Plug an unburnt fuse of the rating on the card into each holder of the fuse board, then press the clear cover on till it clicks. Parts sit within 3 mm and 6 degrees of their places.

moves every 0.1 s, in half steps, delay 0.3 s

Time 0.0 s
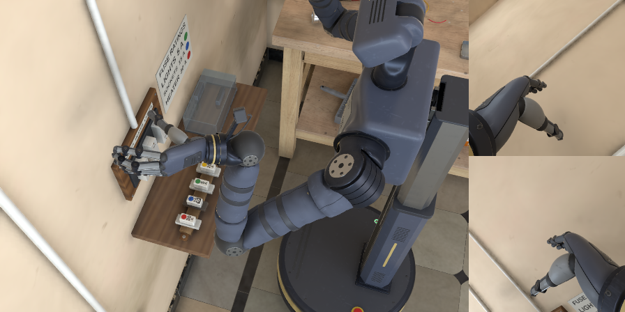C559 R488730523433483428435467568096t515488623i521606624m504606625r487607622l472604602e565818564 L442721398412488547544521588096t515512623i521394624m504394625r487393622l472396602e485811381

hold
B499500504
R500500500 B495500514
B489500529
R502498494 L505498493 B484499543
L508498491 B480499554
B477499561
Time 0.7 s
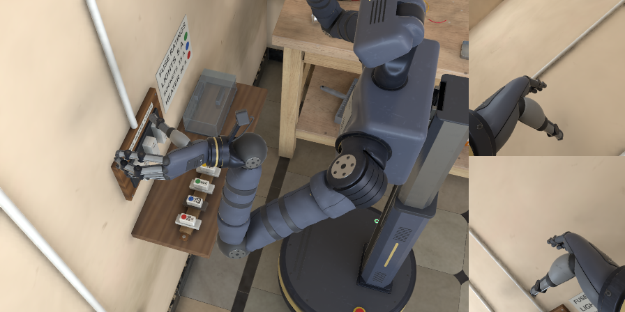C559 R487730520435483426433468567096t515488623i521606624m504606625r487607622l472604602e564818563 L444721394411488544541521589096t515512623i521394624m504394625r487393622l472396602e487812379

B475498567
R502500501 L502498501 B474498572
B473498570
B474498567
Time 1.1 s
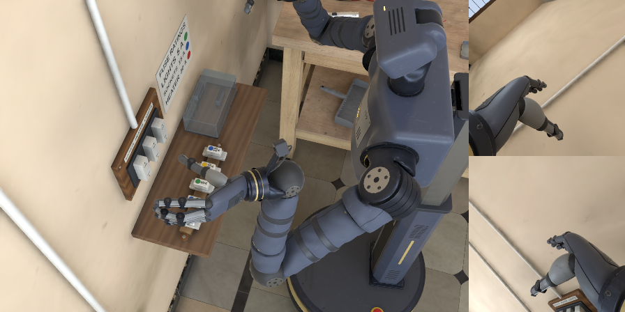C559 R485730502446484417424467556096t515488623i521606624m504606625r487607622l472604602e554818556 L461721370406487531528521594096t515512623i521394624m504394625r487393622l472396602e506812362

B476499562
B480499554
R496502505 L496500505 B484499544
B488499532
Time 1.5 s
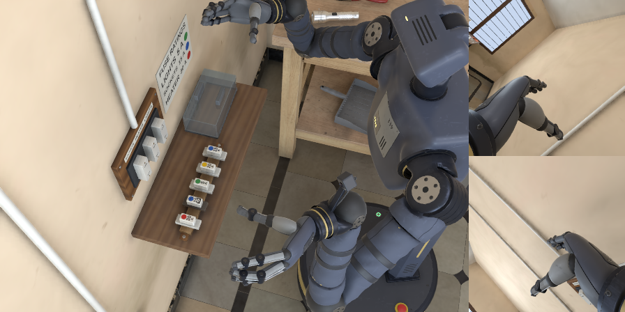C559 R487730472468484407412467536096t515488623i521606624m504606625r487607622l472604602e541818543 L496721339401487507504521598096t515512623i521394624m504394625r487393622l472396602e538811344

L494502504 B493500518
R498500504
L494500504
hold
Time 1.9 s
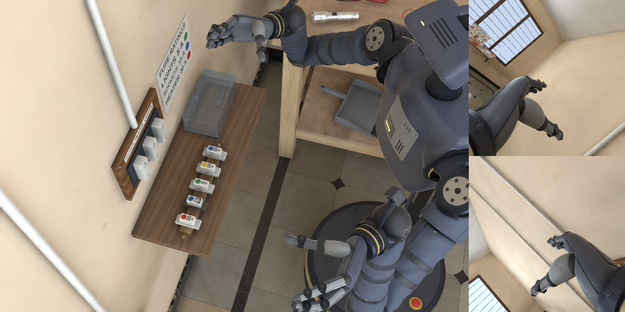C559 R491730459480483404409467525096t515488623i521606624m504606625r487607622l472604602e535818534 L516721328401487495492521597096t515512623i521394624m504394625r487393622l472396602e560811336

hold
hold
hold
hold
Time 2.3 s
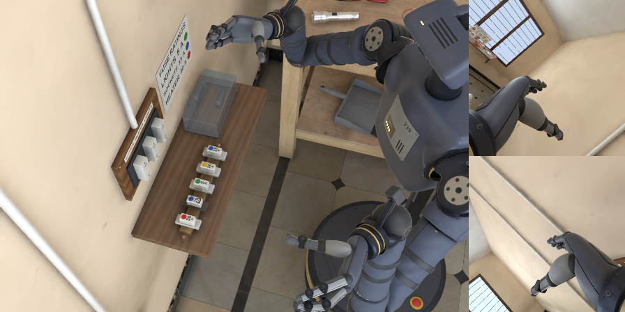C559 R490730459480483403409468525096t515488623i521606624m504606625r487607622l472604602e535818534 L515721328401488494492521597096t515512623i521394624m504394625r487393622l472396602e561812336

Ri501500500m501500500r500484501l500495502
Ri502500500r500456492l502471507
Ri502500500m502500500r502438465l506442491
Rr503452448l507442463
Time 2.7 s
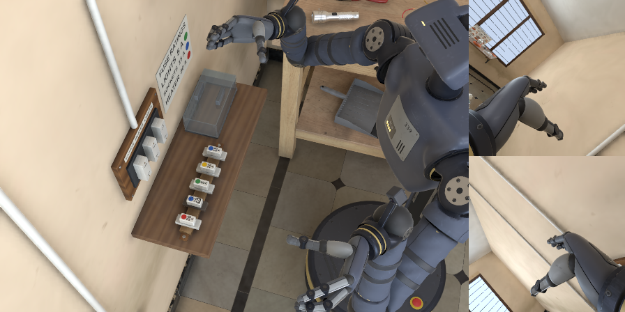C559 R491730459480484403409467525096t515488623i521606624m504606625r487607622l472604602e535818534 L516721328401487494492521597096t515512623i521394624m504394625r487393622l472396602e561812336

Rr502478457l505467455
Rl501493467
Rr500500495l500500489
R500502500t500502501i501496501m500498500r500501496l500500495
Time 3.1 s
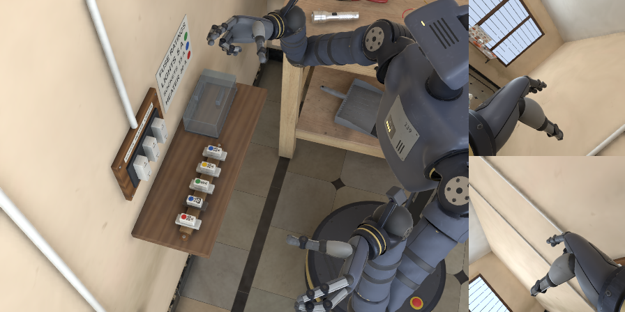C559 R491730459480484403409468525096t515488623i523606624m506606625r489543590l478546594e535818534 L516721328401487494492521597096t515512623i521394624m504394625r487393622l472396602e561812336

R494522498t500510501i501486501m500489500
R485548494t500511501i500486501m500488500
R474578491t500514501i500489500m500488500
R466602488t500512500i500489500m500488500
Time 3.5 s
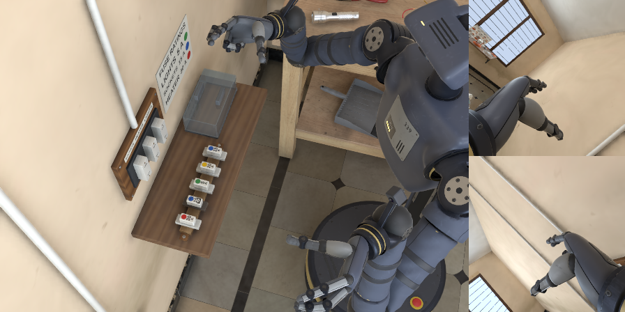C559 R490730459480484403409468524096t515488623i523605625m506606625r490540569l479539562e535818534 L516721328401488494492521597096t515512623i521394624m504394625r487393622l472396602e561812336

R464614487t500512500i500496500m500488500
R462618486t500505500i500496500m500495500
R463620484503502497500t499500500i500501500
R463620484511502494500t500506500i500495500m500497500r500500499l501500499
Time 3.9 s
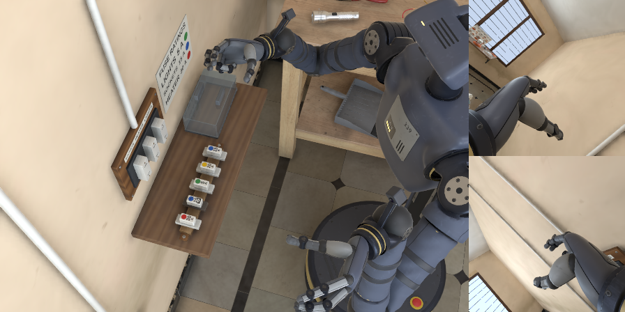C559 R484750456480484403409468524066t515506625i524586626m506588625r490540566l478539560e547829533 L516721328401488494492521597096t515512623i521394624m504394625r487393622l472396602e561812336

R465614485525504487500t500501500i500499500m500498500r501500500l501500500e519490526
R466606488537508481500t501506500i500497500m500496500r500500499l501500500e502490516
R468600488545510476500t500499500i500500499m500499500r500500501e489494506
R469594487549510473500e475492498
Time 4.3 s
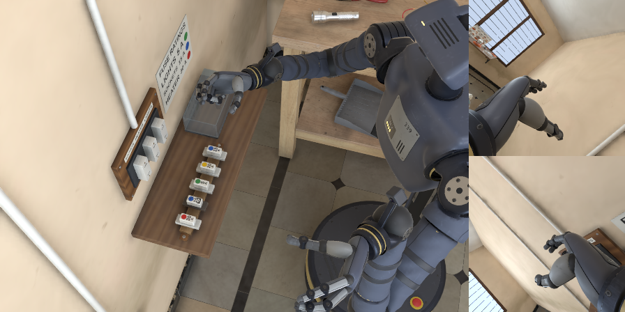C559 R477773453479488403408468524060t515509625i524584626m506585625r490540566l478539560e560833535 L516721328401488494492521597096t515512623i521394624m504394625r487393622l472396602e561811336

R471588485551512472500e463490490
R471586485553512473500i500500501
R471586485553512473500i500500501
R474588484553512473500
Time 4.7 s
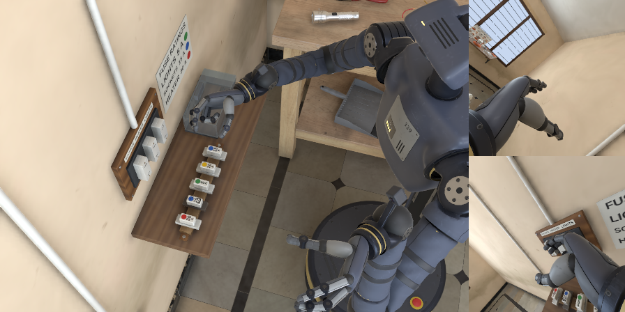C559 R468800450473528408405479521055t515512625i524582625m506582625r490540566l479539560e558832537 L516721328401488494492521597096t515512623i521394624m504394625r487393622l472396602e561811336

R474592484551510472500
R474594484551510474500
R476594485545510476500
R481590488537508479500
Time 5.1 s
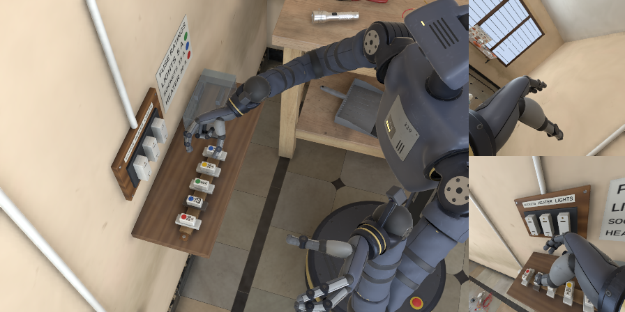C559 R462822448476567429403491524056t515511625i524582626m506582625r490540567l479539560e547830531 L516721328401488494492521597096t515512623i521394624m504394625r487393622l472396602e561811336

R489572491528506486500
R495552496517504492500e491500481
R498530499508502497500
hold
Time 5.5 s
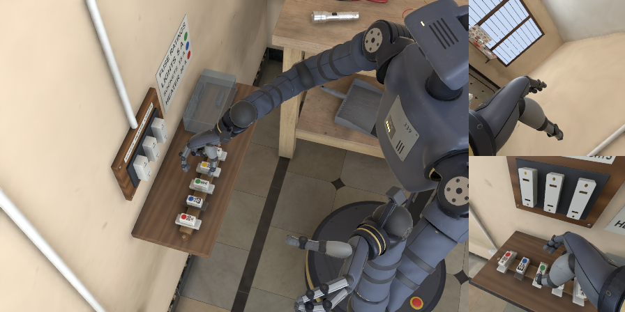C559 R458843446486588455404499529056t515511625i524582626m506582625r490540567l479539560e538829520 L515721328401488494492521597096t515512623i521394624m504394625r487393622l472396602e561811336

R500502500
hold
hold
hold
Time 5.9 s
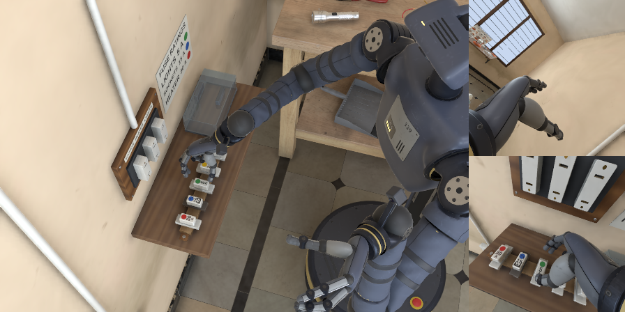C559 R457849446487591461405500530056t515511625i524582626m506582625r490540567l479539560e537829518 L516721328401488494492521597096t515512623i521394624m504394625r487393622l472396602e561811336

R506510496
R509522493
R507530494
R503532497
R503528499
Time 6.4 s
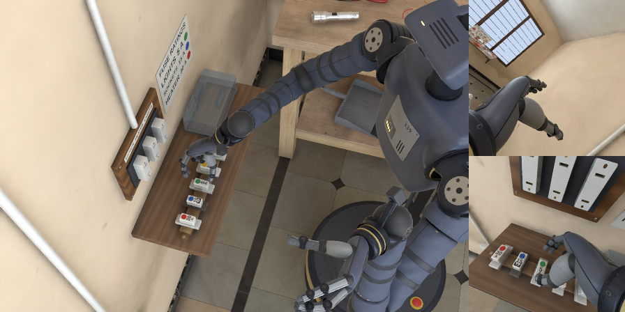C559 R458850446487591460405500530056t515511625i524582626m506582625r490540567l479539560e537830517 L516721328401488494492521597096t515512623i521394624m504394625r487393622l472396602e561812336

R500520500
R499512502
hold
hold
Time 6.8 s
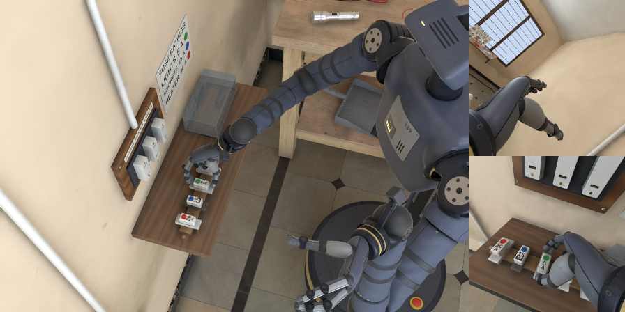C559 R459856445487591460405500530056t515511625i524582626m506582625r490540567l479539560e540832517 L516721328401488494492521597096t515512623i521394624m504394625r487393622l472396602e561812336

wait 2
Rt500504500i500496500m500496500
Rt500505500m500495500
Ri500495500m500495500
Rt500504500i500495500m500495500
Rt500504500i500494500m500495500
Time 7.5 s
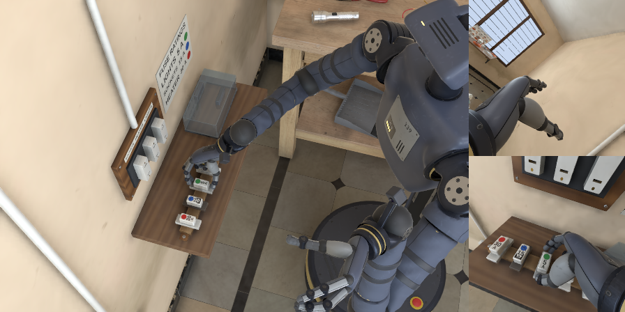C559 R459858445487591460405500530056t515511625i524582626m506582625r490540567l479539560e540832517 L516721328401488494492521597096t515512623i521394624m504394625r487393622l472396602e561812336

Rt500504500i500494500m500495500
Rt500501500i500494500m500501500
Rt500509499i499495499m500496499r500500499
Rt502527493i499488497m500488496r500500497l500500498
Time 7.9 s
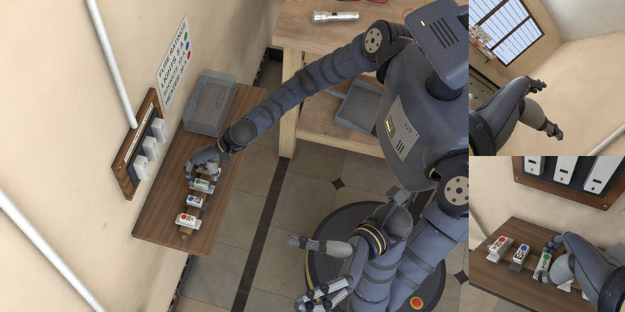C559 R459858445487591460405500530043t515517625i524575626m506575626r490540567l479539560e540832517 L516721328401488494492521597096t515512623i521394624m504394625r487393622l472396602e561812336

Rt504542485i498481494m500480493l500500497
R500498500t505544483i498478493m499479492r500500497
R500480500t505544482i497475492m499477491r500500497l501500497
R502460501501500503500r500500497
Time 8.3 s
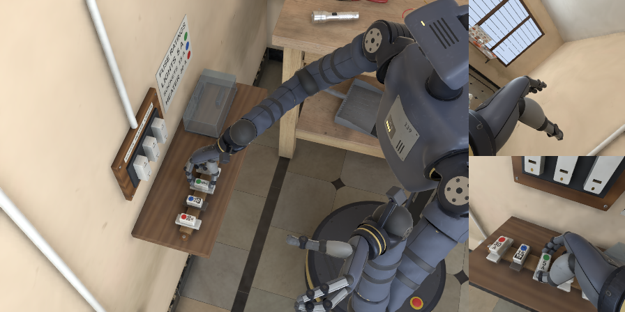C559 R459858445487591460405500530039t515518625i524572626m506573625r490540566l479539559e540832517 L516721328401488494492521597096t515512623i521394624m504394625r487393622l472396602e561812336

R504444502508502517500r500500497l501501498
R506436501514504532500r500500497l500500498e495494507
R508440501520504545500
R507446503523504553500r500501497l500500498
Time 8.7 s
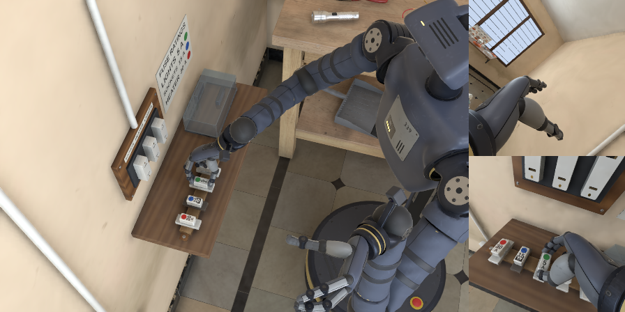C559 R459854445487591461405499530037t515520624i524572626m506573625r490540562l479539556e539831517 L515721328401488494492521597096t515512623i521394624m504394625r487393622l472396602e561812336

R509452504524506556500
R509456504523508558500
R507460503525506559500r499501499l500501499e515508506
R505462504525506559500e509502508
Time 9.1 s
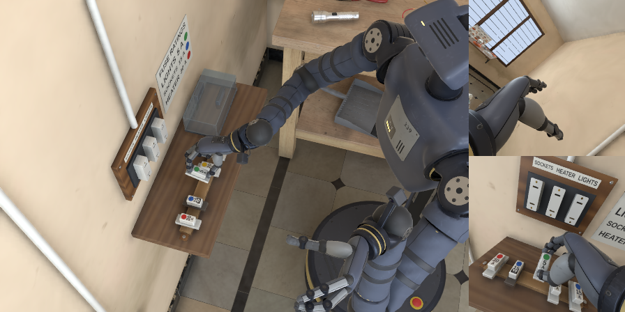C559 R459840446457586475412464530037t515520624i524572626m506573625r490540559l479539553e540831519 L516721328401487494492521597096t515512623i521394624m504394625r487393622l472396602e561812336

R502464510524506560500e505500509
R502464512524506560500r500501499l500501499e500498509
R497462512525506559500e493494506
R492460514524506556500e487488505
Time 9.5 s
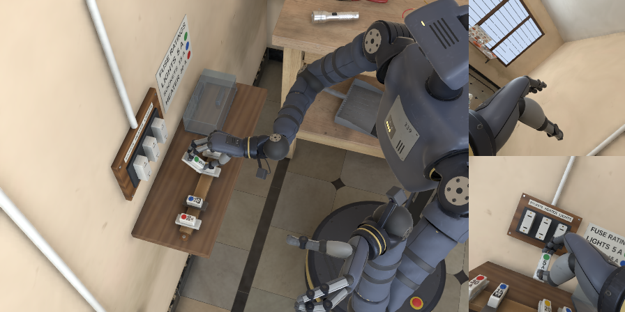C559 R459831447426566490434429525037t515520624i524572626m506573625r490541557l479540552e543833519 L516721328401487494492521597096t515512623i521394624m504394625r487393622l472396602e561811336

R486462518522504551500e482484507
R479466519517504542500e478482506
R473476517510504526500
R472486514505502513500
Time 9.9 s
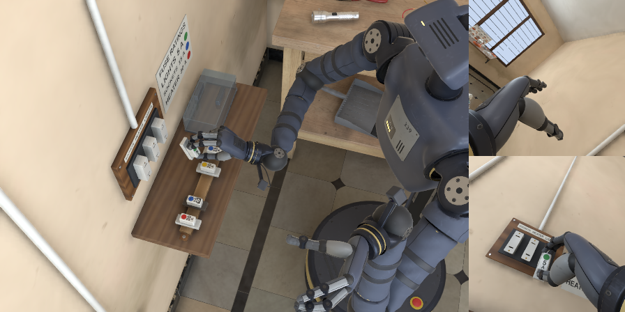C559 R458820451403523504478403509037t515520624i524572626m506573625r490542556l478541551e542832521 L516721328401488494492521597096t515512623i521394624m504394625r487393622l472396602e561811336

R478494510
R486496507
R492498503
R495500502
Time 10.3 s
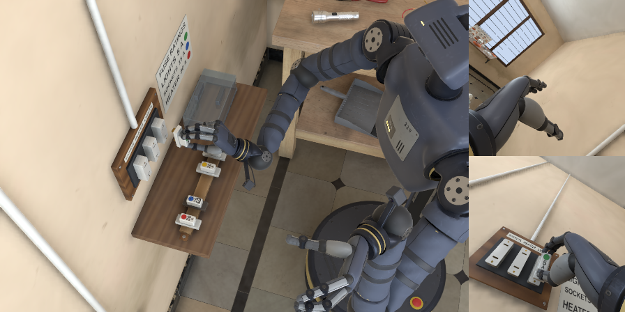C559 R452814454400500508500400500037t515520624i524572625m506573625r490542556l478541551e538829522 L515721328401488494492521597096t515512623i521394624m504394625r487393622l472396602e561811336

hold
R498500499
hold
hold
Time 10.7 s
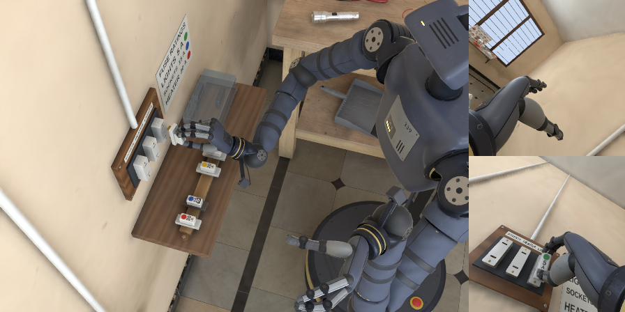C559 R450814455400500508500400500037t515520624i524572626m506573625r490542556l478541551e537828522 L516721328401488494492521597096t515512623i521394624m504394625r487393622l472396602e561812336

hold
R495502502t506544481r500501499
R489502504497498501500
R488500503
R489500504
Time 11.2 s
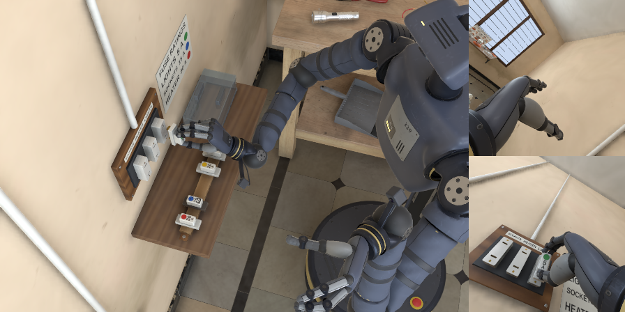C559 R450814455400500508500400500037t515520624i524572625m506573625r490542556l478541551e537828522 L516721328401488494492521597096t515512623i521394624m504394625r487393622l472396602e561812336

R493500501
hold
R498498499500498500500
R498498499500494500500
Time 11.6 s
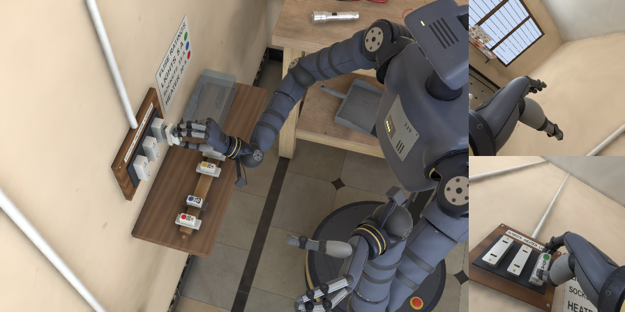C559 R447814456400500507500400501037t516520624i524572626m506572625r490543556l478541551e536827521 L515721328401488494492521597096t515512623i521394624m504394625r487393622l472396602e561812336

R497500503500488500500
R496500509500482500500
R493500517500478500500
R488500519500480500500
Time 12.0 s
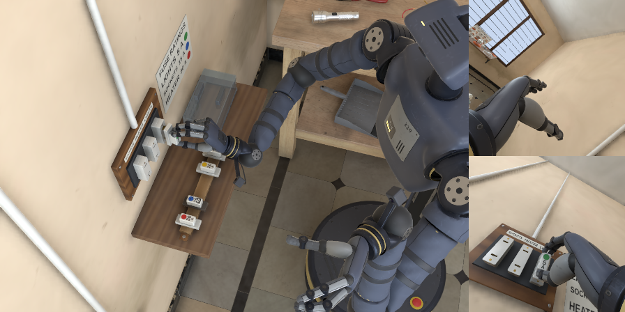C559 R447814456400500505500400501037t516520624i524572626m506572625r490543556l478541551e536827522 L516721328401488494492521597096t515512623i521394624m504394625r487393622l472396602e561812336

R483502514500488500500
R477502512500494500500
R474504510
R471504511
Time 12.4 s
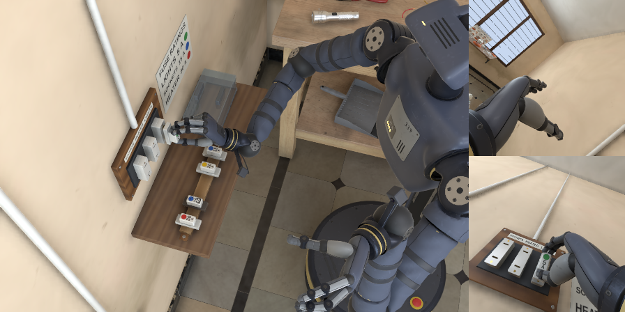C559 R446814458400500490500400501037t516520624i524572626m506572625r490543556l478541551e536823529 L516721328401487494492521597096t515512623i521394624m504394625r487393622l472396602e561812336

R474504510
hold
R482504505
R490502502
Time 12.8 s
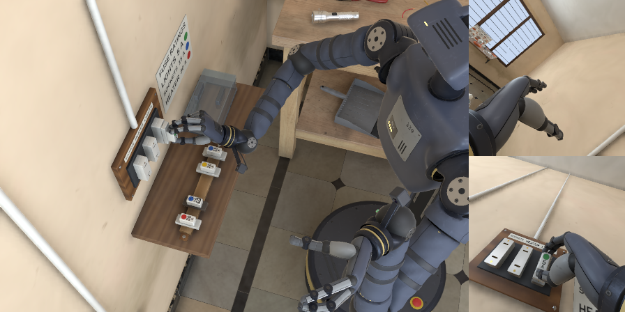C559 R444814459401499487500400501037t517520624i524572625m507572625r490543556l478541551e536822530 L517721327401487494492521597096t515512623i521394624m504394625r487393622l472396602e561812336

R497502501
R504500500
R505500498
R505500498
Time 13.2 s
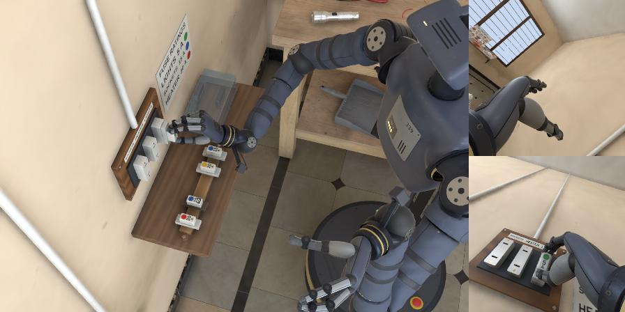C559 R444814459401499487500400501037t517520624i524572625m507572625r490543556l478541551e536822530 L516721328401487494492521597096t515512623i521394624m504394625r487393622l472396602e561812336

R505500498
hold
hold
Rt501524494i499488497m500488496
R503500499t501500500i500499500m500499500
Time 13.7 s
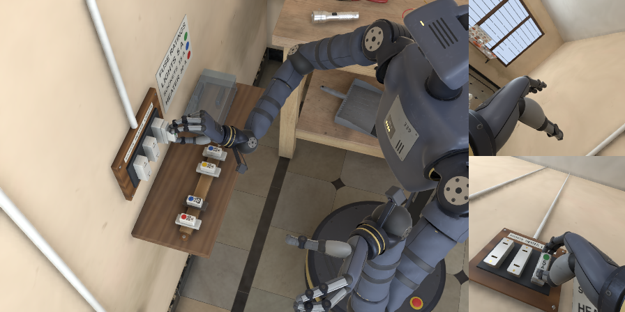C559 R445814459401500488500400501037t516520624i524572625m506572625r490543556l478541551e536822530 L515721328401488494492521597096t515512623i521394624m504394625r487393622l472396602e561812336

Rt500499500i500501500m500501500
R506502496t500498500i500503500m500503500
R517502490t500498500i500504500m500504500
R531504483499500497500t500493500i500507500m500507500r500499502l500499501
R540508467497500488500t499492500i500508500m500509500r500498506l501497503
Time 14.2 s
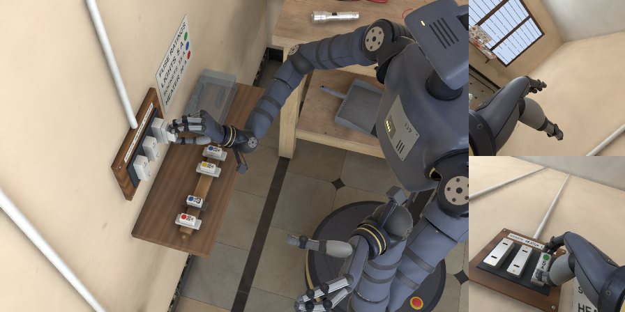C559 R445814459401500488500400501042t516517624i524574626m506574625r490543556l478541551e536822530 L516721328401487494492521597096t515512623i521394624m504394625r487393622l472396602e561812336

R543514451492500473500t499495500i500505500m500506500r500499504l501498505e512520483
R534518443486500457500t499499500m500502500r500499503
R520520439483500445500m500499500r500499505
R510524441482498440500t500501500l500500502
